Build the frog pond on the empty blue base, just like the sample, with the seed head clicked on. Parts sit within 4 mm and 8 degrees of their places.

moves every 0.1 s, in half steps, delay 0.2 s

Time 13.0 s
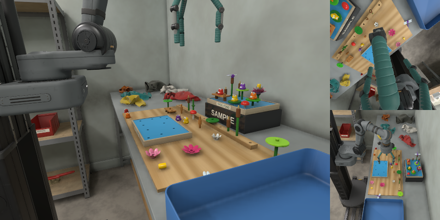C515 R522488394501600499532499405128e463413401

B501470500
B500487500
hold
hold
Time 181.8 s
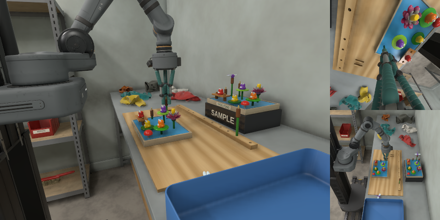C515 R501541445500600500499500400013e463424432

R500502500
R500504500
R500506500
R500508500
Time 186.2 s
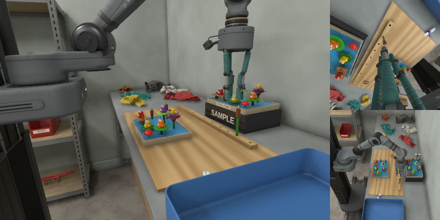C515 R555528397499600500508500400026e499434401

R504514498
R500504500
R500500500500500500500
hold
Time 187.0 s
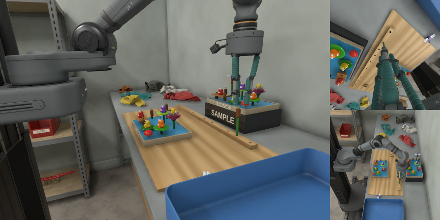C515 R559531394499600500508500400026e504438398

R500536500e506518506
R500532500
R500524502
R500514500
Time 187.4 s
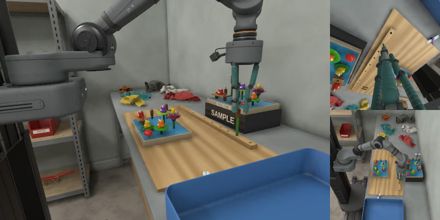C515 R558538394499600500508500400026e505440398

hold
hold
R498500500500498500484
hold
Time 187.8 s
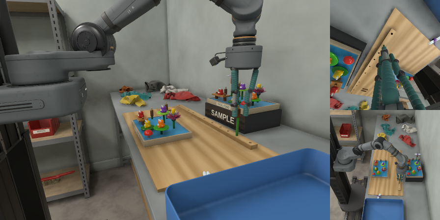C515 R559541394499600500508500400026e506442398

R500500500
hold
hold
hold
hold
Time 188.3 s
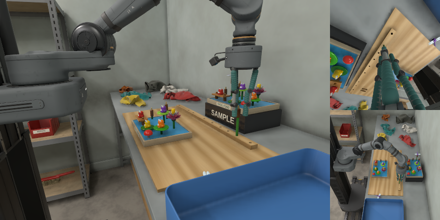C515 R558541394499600500509500400026e506442398

hold
R500500500500500500495
hold
R500500500500500500496
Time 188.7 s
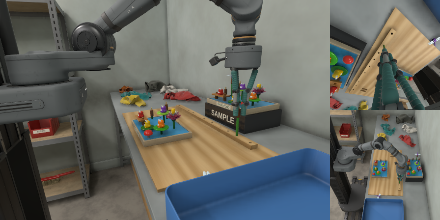C515 R558541394499600500509500400013e506442398

R500500500500500500504
hold
hold
hold
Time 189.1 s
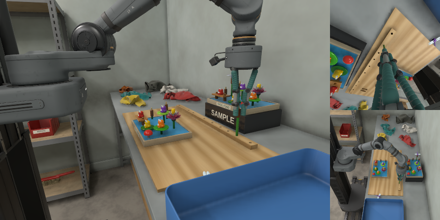C515 R558541394499600500509500400013e506442398

hold
R500482500
R500464500500500498500
R498442502
R492426506
R485410513
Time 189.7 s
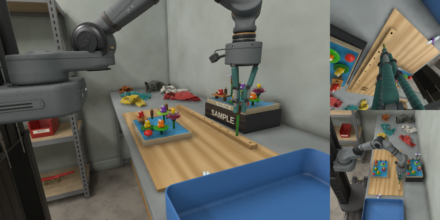C515 R558537394500600500509500400013e504440398

R475404523500498502500
R452422542500496502500
R432450559
R419476571500498502500
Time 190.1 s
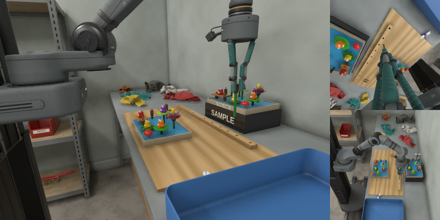C515 R555519397501600500510500400013e497431400

R413492574
R413500574500498502500
R413502574
R413500574
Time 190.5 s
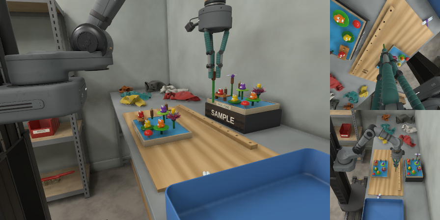C515 R539512411501600500511500401013e482422408

R413500574500498502500
R413500574
R415500575500498502500
R417502573e438494536
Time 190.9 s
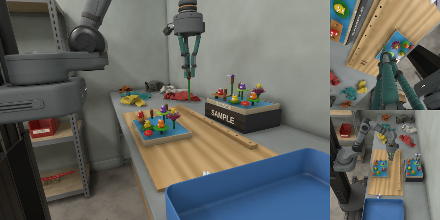C515 R520512428501600500512500401013e466417417

R419512571500498502500
R430542559
R448570544500496500500
R469580527
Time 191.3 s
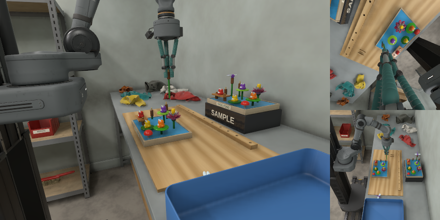C515 R502513444500600500514500401013e452415424

R483574515
R492558508502500502500
R498538502
R502518498500500500500
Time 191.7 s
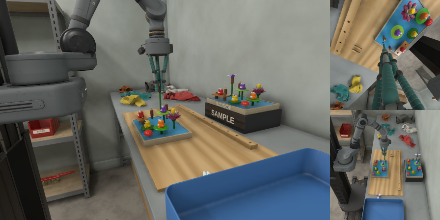C515 R494529451500600500515500401013e453418431

R500506498
hold
hold
hold
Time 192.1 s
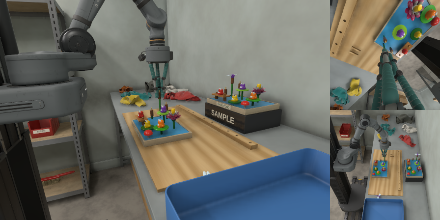C515 R493535451499600500515500401013e456420433

hold
R500502502
R500506502
R500510500
R500510500
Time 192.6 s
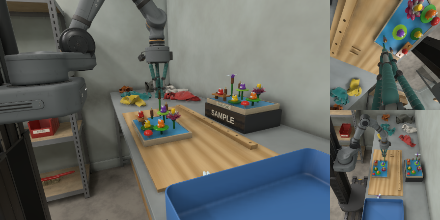C515 R493535451499600500515500401013e456420433

R500508500
R500508500
R500510500
R500510500
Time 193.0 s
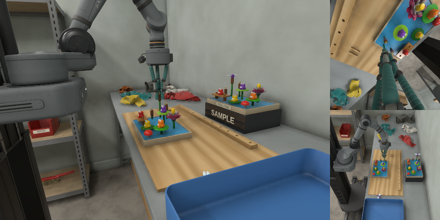C515 R493537451499600500515500401013e457420433

R500508500
R500508500
R500508500
hold
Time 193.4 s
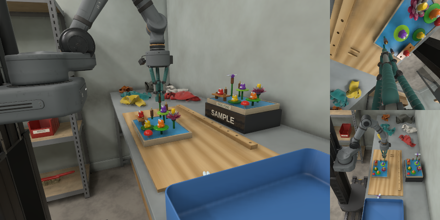C515 R494539451499600500515500401013e459421434

R500502500
hold
hold
R500500500500498500510
R500500500500498500508
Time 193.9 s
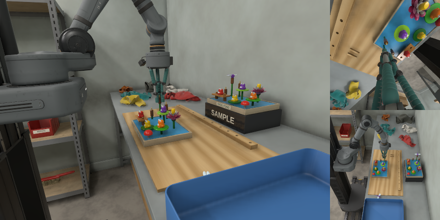C515 R494540451499600500515500401013e459422434

R500500500500500500500
hold
hold
hold
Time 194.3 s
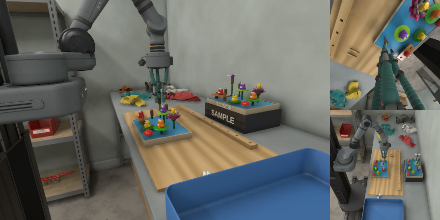C515 R493540451499600500516500401021e459422434

R500484500
R500466498
R502452492
R507448480500500500512
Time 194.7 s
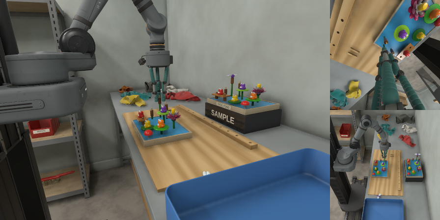C515 R494538451500600500516500401021e458421434

R516464451500500500500
R523482421500502500500
R528490401
R530492397
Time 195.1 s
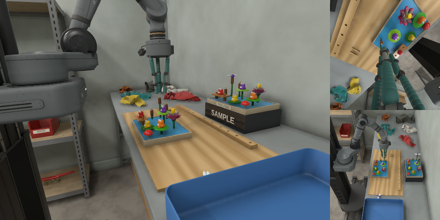C515 R496529444500600500516500401028e454417428

R528494397
R528494397
R528494397498502500500
R530496397
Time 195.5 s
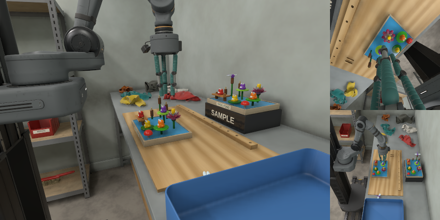C515 R502527421500600501515500401033e457415417

R530500397500502502500
R530506397
R528516399498502500500e540512454
R528526401e544516452
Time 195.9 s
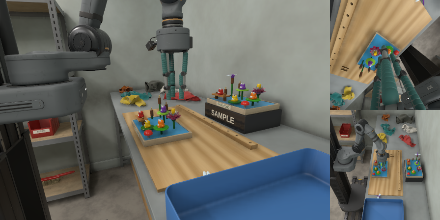C515 R508526399500600501514501401033e463415406

R526538407e552520444
R526550409e556524440
R526558415500502500500
R523562419
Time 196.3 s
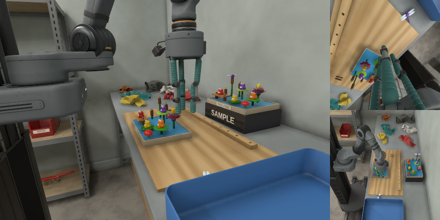C515 R514533377499600500513500401033e473418395

R523566421
R523564423
R521558433
R516552447
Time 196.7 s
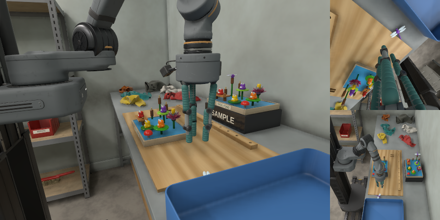C515 R519547359499600501512501401033e487426379

R511542468498502496500
R504530488
R500516498
hold
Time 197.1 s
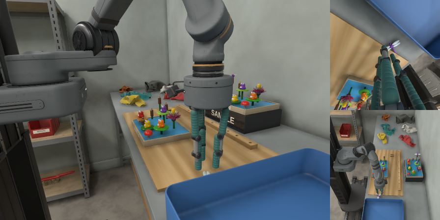C515 R522558349500600501512501401033e494435368

hold
hold
R500508500
R502516498
R502514498
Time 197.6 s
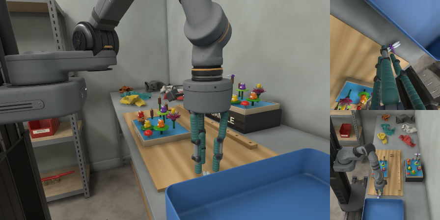C515 R522559349500600500511500401033e495436367

hold
hold
hold
R500502500
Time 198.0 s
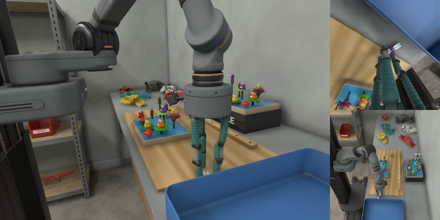C515 R522562349500600500511500401033e496438366

R500506500
R500506500
hold
hold
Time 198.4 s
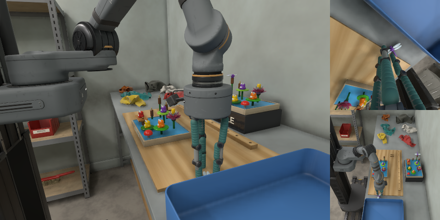C515 R522562349500600500511500401033e496438366

R500500500500500500493
R498500500
hold
hold
R500500500500498500490
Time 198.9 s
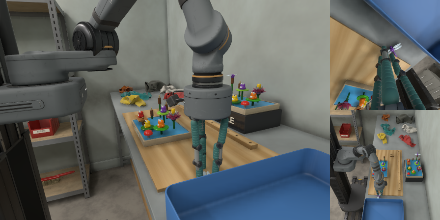C515 R522562349500600500511500401026e497438366

hold
R502500500
hold
hold
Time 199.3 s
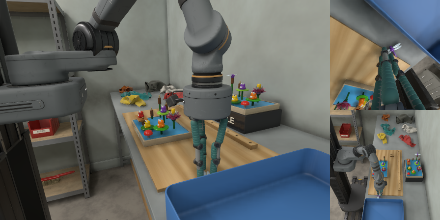C515 R522562349500600500512500401021e496438366

hold
R500486504500500502505
R498472512
R489468532
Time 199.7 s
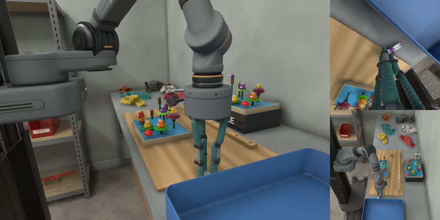C515 R522562349500600500512500401020e497438366

R480472553500502500500
R477480565
R479492565
R486508543
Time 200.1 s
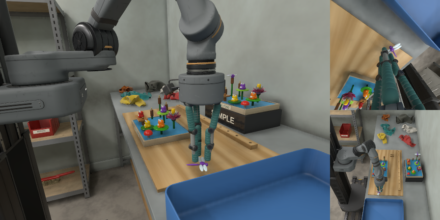C515 R520556357500600500512500401020e493433373

R493520518
R498516504
hold
hold
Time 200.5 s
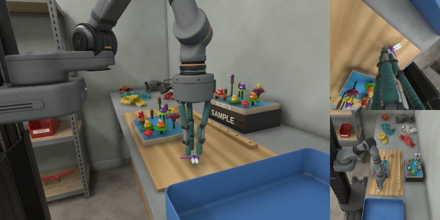C515 R517558365500600500511500401020e492432379

hold
R500502500
R500506500
R500508500
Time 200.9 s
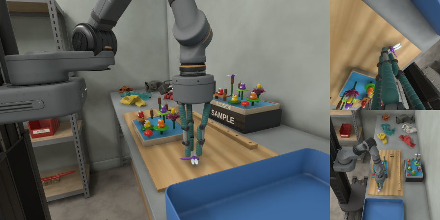C515 R517558365500600500511500401020e492432379

R500508500
R500508500
R500508500
R500508500
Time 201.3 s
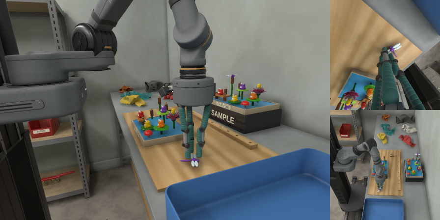C515 R517559365500600500512500401020e493433378

R500500500
hold
hold
hold
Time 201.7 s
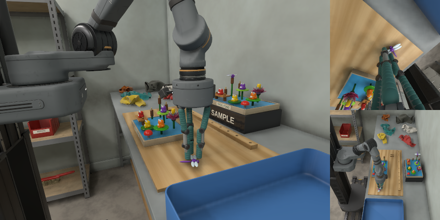C515 R517560365500600500512500401020e493434378

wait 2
R500500500500500500510
hold
R502500500
hold
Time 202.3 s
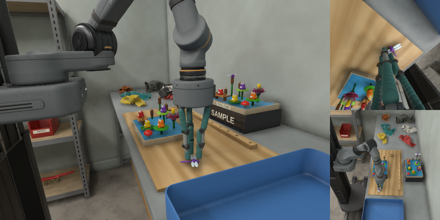C515 R517560365500600500512500401020e493434378

hold
R500492500
R500480500
R498472500
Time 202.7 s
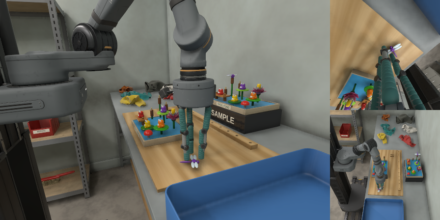C515 R517560365500600500511500401030e494434378

R498472500
R500480500
hold
R500498500
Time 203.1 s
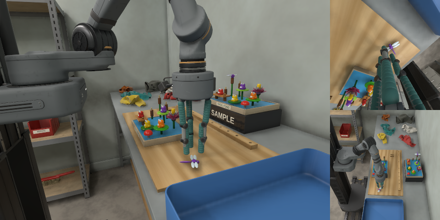C515 R517555365500600500511500401030e490430379

hold
hold
R500494498500496500500
R500482492500490500517
R497486480500472500500
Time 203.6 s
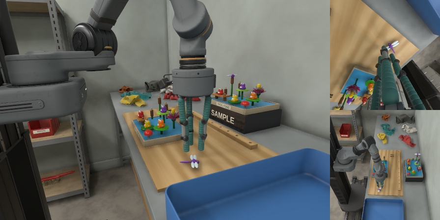C515 R517554365500600500512500401030e490430380

R493506468500448500500
R495524468500450498500
R499530482500474498500
R498524494
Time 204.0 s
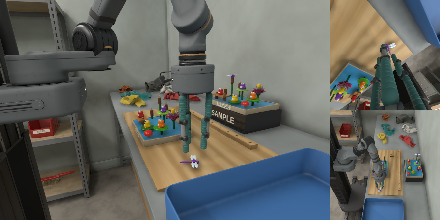C515 R516552361500600500533500406046e489429377

hold
hold
R500500500
R500510500
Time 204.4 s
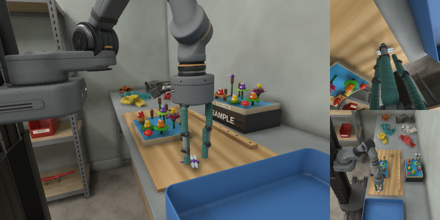C515 R516557359501600500544500410047e492431373

R500518500
R500520500
R500518500
hold
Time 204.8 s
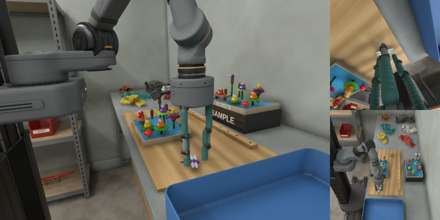C515 R516559359501600500544499410047e493433373

hold
hold
R500500500500500500482
hold
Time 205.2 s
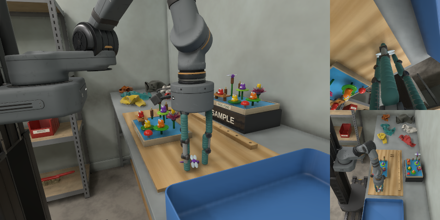C515 R516561359501600500544499410047e494434372

hold
hold
hold
hold
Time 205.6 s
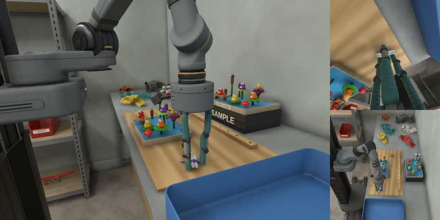C515 R516561359501600500544499410034e494434372

hold
R500500500500500500494
hold
hold
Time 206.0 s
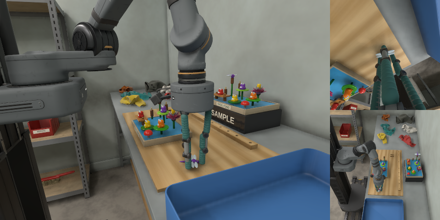C515 R516561359501600500544499410033e494434372

hold
hold
R500486504
R498470510500502502500
R491462534500512502500
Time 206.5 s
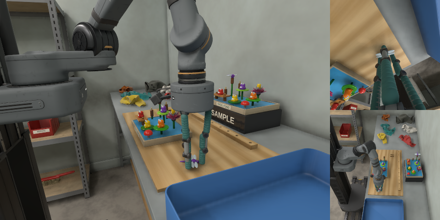C515 R516561359501600500544499410033e494434372

R486460559500522500500
R481456579500530500500
R476454591500532502500
R476454593500534502500
